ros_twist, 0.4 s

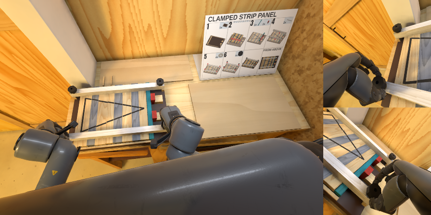R 320 -78 99, 1 2 -100, 100 4 1, 15, tips 15 25 123, 26 69 124, 6 44 70, -13 41 62. L 358 324 99, 1 0 -100, -78 -62 -1, 15, tips 17 -26 123, 26 -70 125, 6 -44 69, -13 -40 61. Base. Head -12 63. Camera 111 -14 677, 44 -9 -89, -21 -98 0

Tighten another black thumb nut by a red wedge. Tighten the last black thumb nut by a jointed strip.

right_twist: {linear: {x: -0.006, y: 0.004, z: 0.000}, angular: {x: -0.02, y: -0.01, z: -1.82}}
right_gripper: {position: 0.000}
right_thumb: {thumb_x: 0.000, thumb_y: 0.000, thumb_z: 0.000}
right_index: {index_x: 0.000, index_y: 0.000, index_z: 0.000}
right_middle: {middle_x: 0.000, middle_y: 0.000, middle_z: -0.008}
right_ring: {ring_x: 0.000, ring_y: 0.000, ring_z: -0.007}
left_twist: {linear: {x: 0.005, y: 0.003, z: 0.000}, angular: {x: 0.00, y: -0.02, z: -1.64}}
left_gripper: {position: 0.000}
left_thumb: {thumb_x: -0.001, thumb_y: -0.004, thumb_z: -0.002}
left_index: {index_x: 0.000, index_y: 0.003, index_z: -0.001}
left_middle: {middle_x: 0.000, middle_y: 0.000, middle_z: -0.008}
left_ring: {ring_x: 0.000, ring_y: -0.003, ring_z: -0.006}
cmd_vel: {linear: {x: 0.000, y: 0.000}, angular: {z: 0.000}}
head: {pan: 0.00, tilt: 0.00}
